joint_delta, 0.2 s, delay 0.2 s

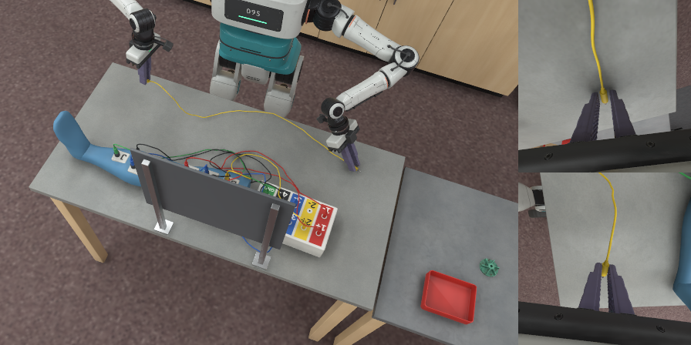R joints 112 63 -97 116 -81 99 -27, 406 -308 162, 6 -9 -99, 98 -19 7, 11. L joints 73 74 -89 118 -134 93 -66, 429 482 17, 22 53 -82, -92 38 0, 19. Torso joints 316. Base. Camera 1360 262 1449, -48 -6 -87, -26 96 8

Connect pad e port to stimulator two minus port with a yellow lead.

R504501508492511500497489 L508508512508518505507481
